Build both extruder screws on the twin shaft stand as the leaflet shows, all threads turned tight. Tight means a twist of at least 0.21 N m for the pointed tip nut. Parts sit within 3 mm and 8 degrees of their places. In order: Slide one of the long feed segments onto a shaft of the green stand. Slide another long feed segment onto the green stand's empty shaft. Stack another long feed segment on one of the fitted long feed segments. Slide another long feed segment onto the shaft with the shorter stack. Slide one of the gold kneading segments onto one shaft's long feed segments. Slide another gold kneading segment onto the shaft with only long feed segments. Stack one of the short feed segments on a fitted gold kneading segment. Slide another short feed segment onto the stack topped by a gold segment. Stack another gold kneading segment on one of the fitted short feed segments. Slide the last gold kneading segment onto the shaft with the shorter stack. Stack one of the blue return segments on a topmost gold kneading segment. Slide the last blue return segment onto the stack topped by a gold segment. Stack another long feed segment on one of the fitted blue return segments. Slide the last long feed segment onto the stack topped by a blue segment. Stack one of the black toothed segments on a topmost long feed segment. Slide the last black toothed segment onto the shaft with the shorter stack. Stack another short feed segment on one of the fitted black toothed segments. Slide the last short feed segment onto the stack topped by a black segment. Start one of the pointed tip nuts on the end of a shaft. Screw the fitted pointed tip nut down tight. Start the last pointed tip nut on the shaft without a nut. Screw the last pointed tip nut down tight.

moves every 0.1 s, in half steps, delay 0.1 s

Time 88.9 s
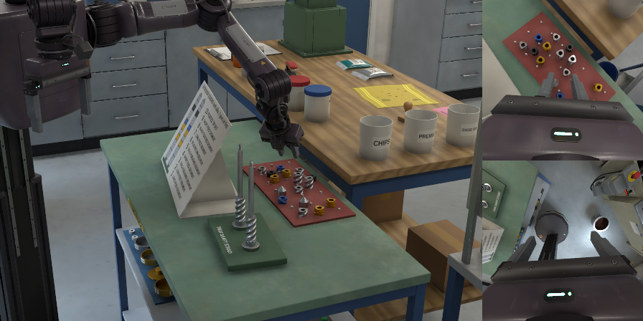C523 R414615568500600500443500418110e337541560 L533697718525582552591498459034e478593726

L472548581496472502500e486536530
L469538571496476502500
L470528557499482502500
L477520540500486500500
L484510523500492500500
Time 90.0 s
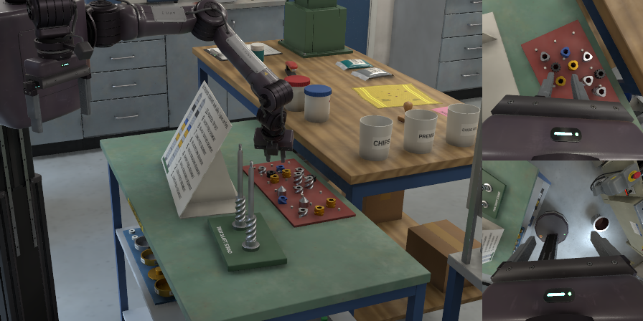C523 R414616568500600500443500418110e337541560 L525710740509584554598500483034e474602736

L497536500
L497536500
L496536499498500499500
L496536499
L496530499
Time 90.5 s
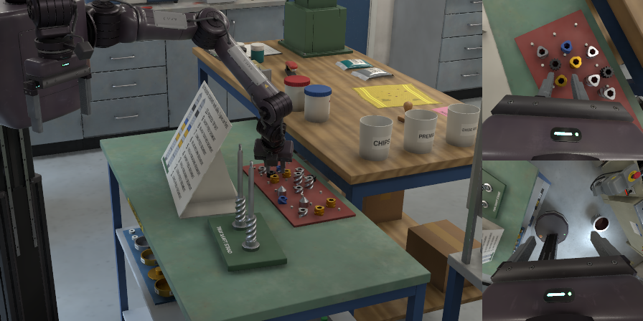C523 R414616568500600500443500418110e337541560 L525719740509584554598500483034e476608732

L496524499
L497512500
hold
hold
hold
hold
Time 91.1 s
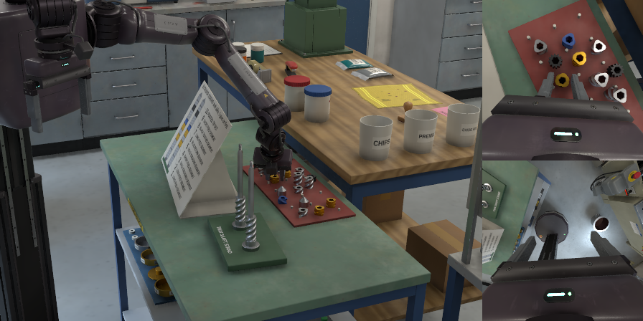C523 R414616568500600500443500418110e337541560 L524725740510584554598500483034e476611730

hold
hold
hold
L498496499500500500485
hold
L498498499
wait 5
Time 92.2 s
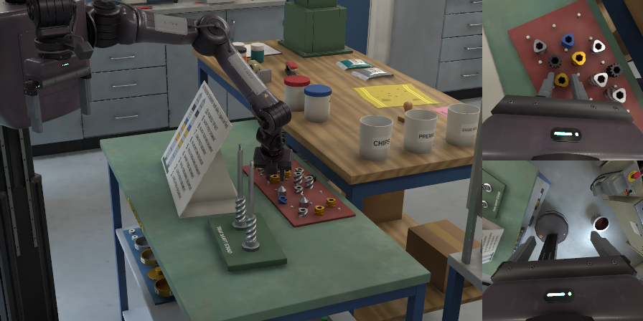C523 R414616568500600500443500418110e337541560 L525725740509584554598500483027e476611729

hold
hold
L497484500
L497462500500500500490
L498438499
L501424496500502500500
